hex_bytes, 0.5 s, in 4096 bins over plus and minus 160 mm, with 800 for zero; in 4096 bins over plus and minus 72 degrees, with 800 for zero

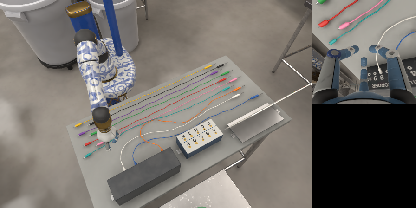R -270 1031 465, -6 100 -7, 90 3 -43, 30, tips 0 -23 146, 20 12 146, -20 12 146. Base. Camera 2007, -3 83 56, 100 4 0

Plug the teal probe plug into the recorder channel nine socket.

51F3328BC8868B3A2BC95800800800800800800800800800800800800
